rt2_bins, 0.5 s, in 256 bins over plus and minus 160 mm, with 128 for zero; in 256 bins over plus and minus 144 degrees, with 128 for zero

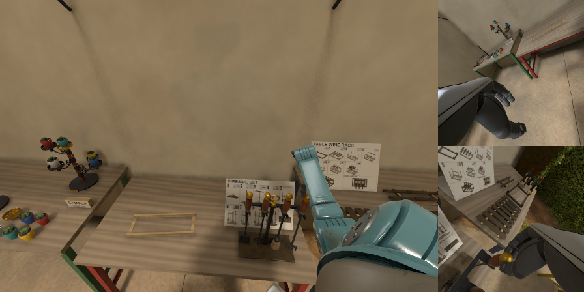R 234 -676 1077, 14 13 -98, -74 -65 -19, 19, tips 14 28 125, 21 63 126, 4 61 125. L 94 419 933, 0 0 -100, -100 0 0, 49, tips 15 -15 124, 21 -79 126, 4 -79 125. Base. Head -41 33. Camera 81 -58 1656, 64 -55 -54, -65 -76 0

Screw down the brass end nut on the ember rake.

0 130 128 127 128 128 128 244 129 128 128 128 128 128 128 128 128 128 128 128 128 128 128 124 128 128 128 128 128 128 128 128 128 128 128 128 128 128
